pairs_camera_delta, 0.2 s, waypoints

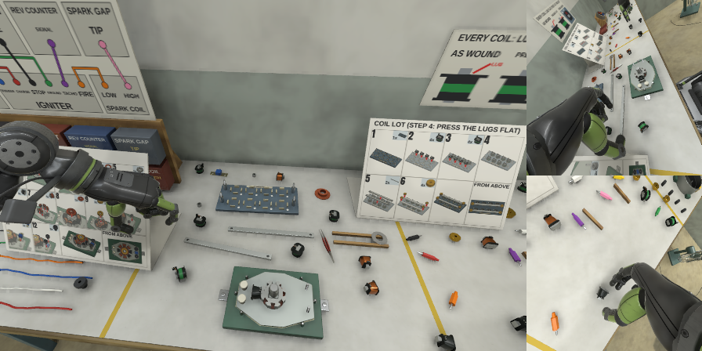R 564 275 457, -49 65 58, 87 36 34, 44, tips 15 17 124, 24 76 126, 6 76 125, -10 40 66, -22 39 60. L -220 101 458, 0 76 65, -96 17 -20, 37, tips 15 -11 114, 15 -83 115, 6 -43 74, -10 -40 66, -21 -39 60. Base. Head 6 41. Camera 1382, 0 -75 -66

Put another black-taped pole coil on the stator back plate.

R: position x=+0 y=+3 z=+2 rotation rx=+0.0 ry=+0.8 rz=+0.6 grip=+1 thumb thumb_x=+0 thumb_y=+0 thumb_z=+0 index index_x=+0 index_y=-1 index_z=+0 middle middle_x=+0 middle_y=+0 middle_z=+0 ring ring_x=+0 ring_y=+0 ring_z=+0 little little_x=+1 little_y=+0 little_z=+0 | L: position x=+0 y=+0 z=+0 rotation rx=-0.1 ry=+0.0 rz=+0.0 grip=+1 thumb thumb_x=+0 thumb_y=+0 thumb_z=+0 index index_x=+0 index_y=+0 index_z=+0 middle middle_x=+0 middle_y=+0 middle_z=+0 little little_x=+0 little_y=+0 little_z=+0 | base forward=+0 left=+0 turn_left=+0.0 | head pan=+0.1 tilt=+0.0
